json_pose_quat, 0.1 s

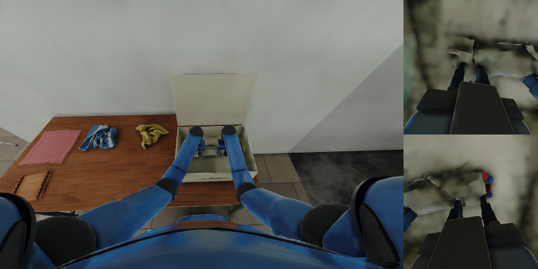R 541 -166 38, 0 1 -100, -1 -100 -1, 44. L 541 6 37, 0 -1 -100, 0 -100 1, 30. Base. Camera 103 -3 833, 60 -2 -80, -4 -100 0
{"right": {"position": [0.541, -0.166, 0.038], "rotation": [0.003, -1.000, 0.004, 0.001], "gripper": 0.044}, "left": {"position": [0.541, 0.006, 0.037], "rotation": [0.004, 1.000, -0.002, 0.001], "gripper": 0.030}, "base": [0.000, 0.000, 0.000]}

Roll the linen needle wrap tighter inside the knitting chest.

{"right": {"position": [0.541, -0.168, 0.038], "rotation": [0.002, -1.000, 0.004, 0.002]}, "left": {"position": [0.541, 0.008, 0.035], "rotation": [0.003, 1.000, -0.002, 0.000]}}
